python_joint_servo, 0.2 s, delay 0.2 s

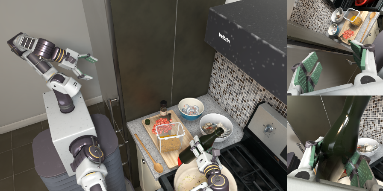R joints 48 97 -43 99 -10 68 -48, 518 -400 289, 32 92 -21, 75 -39 -54, 60. L joints 39 135 57 130 -29 79 18, 184 97 488, 75 -12 -65, -54 -67 -50, 82. Torso joints 324. Camera 49 -896 1192, 28 68 -68, 91 -41 -3
right.servo_j([0.829, 1.690, -0.759, 1.730, -0.168, 1.180, -0.834])
right.gripper.move(0.060)
left.servo_j([0.679, 2.364, 0.986, 2.267, -0.509, 1.378, 0.307])
left.gripper.move(0.082)
torso.move(0.324)

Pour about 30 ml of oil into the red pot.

right.servo_j([0.882, 1.389, -0.680, 1.676, -0.447, 1.143, -0.898])
right.gripper.move(0.051)
left.servo_j([0.682, 2.363, 0.988, 2.266, -0.507, 1.381, 0.308])
